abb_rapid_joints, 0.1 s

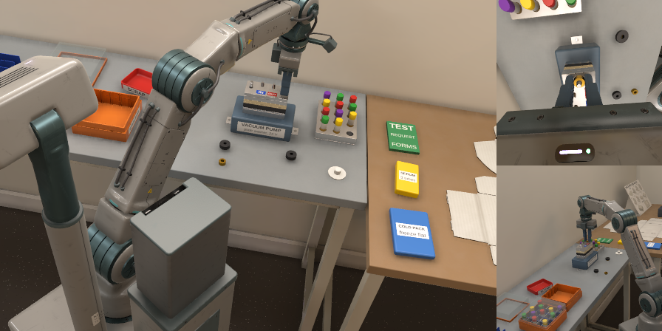R joints 86 27 -4 64 1 90 58, 80 -555 138, -1 1 -100, -55 83 1, 17. Torso joints 307. Base. Camera -530 353 931, 43 -56 -70, -73 -67 9
MoveAbsJ [85.7,27.1,-3.6,63.8,1.2,89.5,57.7], vmax, fine, tool0;
g_MoveTo 16.9;
Set_torso [307.0];
Set_base [0.0,0.0,0.0];

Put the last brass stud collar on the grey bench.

MoveAbsJ [85.7,27.5,-3.8,60.0,1.4,92.8,57.6], vmax, fine, tool0;
g_MoveTo 9.9;
